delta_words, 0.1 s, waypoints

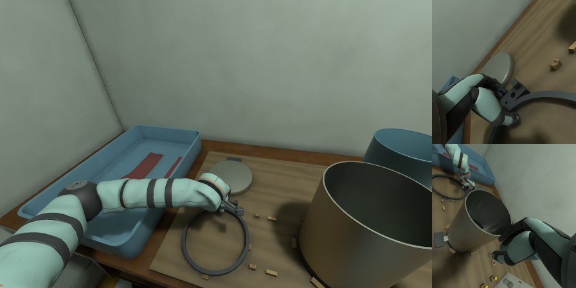R 391 219 104, 0 100 0, -26 0 97, 22, tips 13 23 104, 17 57 105, 3 56 105. L 4 499 361, 0 100 0, -27 0 -96, 44, tips 13 -11 104, 18 -68 105, 3 -68 105. Base. Camera 1333, -3 56 83, 100 5 0

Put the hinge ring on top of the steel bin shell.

R left 1 down 1 tipaway 0 open 1t500500500i500501500m501500500 L right 0 close 10t500495500i500505500m500505500 B500500500
